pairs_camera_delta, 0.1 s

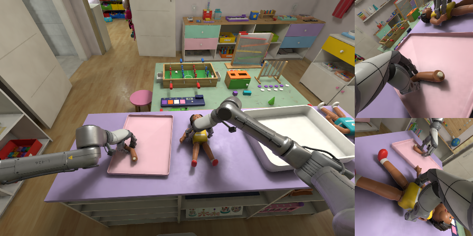R 113 100 767, 0 63 77, -100 4 -4, 84, tips 11 1 134, 25 101 135, 7 101 135, -11 44 71. L -234 149 732, 4 71 70, -49 63 -61, 23, tips 16 -32 134, 25 -72 135, 7 -70 135, -11 -43 71. Base. Head -3 46. Camera 1390, 0 -69 -72

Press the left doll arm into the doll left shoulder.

R: grip=+1 thumb thumb_x=+0 thumb_y=-1 thumb_z=+0 index index_x=+0 index_y=+0 index_z=+0 middle middle_x=+0 middle_y=+0 middle_z=+0 ring ring_x=+0 ring_y=+0 ring_z=-1 | L: rotation rx=+0.1 ry=+0.0 rz=+0.0 grip=-22 thumb thumb_x=+1 thumb_y=-14 thumb_z=-4 index index_x=-1 index_y=+7 index_z=-2 middle middle_x=+0 middle_y=+7 middle_z=-2 ring ring_x=+0 ring_y=+0 ring_z=-3 | base forward=+0 left=+0 turn_left=+0.0
